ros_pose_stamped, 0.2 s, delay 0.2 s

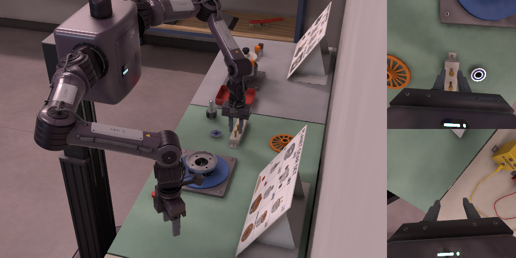R 422 -400 194, 0 0 -100, 71 -71 0, 56. L 442 293 64, 0 0 -100, -100 0 0, 28. Base. Camera 829 -1369 1289, -26 77 -58, 95 31 -2
right_pose: {position: {x: 0.4225, y: -0.3998, z: 0.1944}, orientation: {x: 0.924, y: 0.382, z: 0.000, w: 0.000}}
right_gripper: {position: 0.0558}
left_pose: {position: {x: 0.4422, y: 0.2928, z: 0.0643}, orientation: {x: -0.706, y: 0.708, z: 0.000, w: 0.000}}
left_gripper: {position: 0.0280}
base: {forward: 0.0000, left: 0.0000, turn_left: 0.000}

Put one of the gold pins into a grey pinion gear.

right_pose: {position: {x: 0.4226, y: -0.3998, z: 0.1943}, orientation: {x: 0.924, y: 0.382, z: -0.001, w: 0.001}}
left_pose: {position: {x: 0.4424, y: 0.2928, z: 0.0645}, orientation: {x: -0.706, y: 0.708, z: -0.001, w: 0.001}}
left_gripper: {position: 0.0060}
base: {forward: -0.0001, left: -0.0001, turn_left: 0.000}
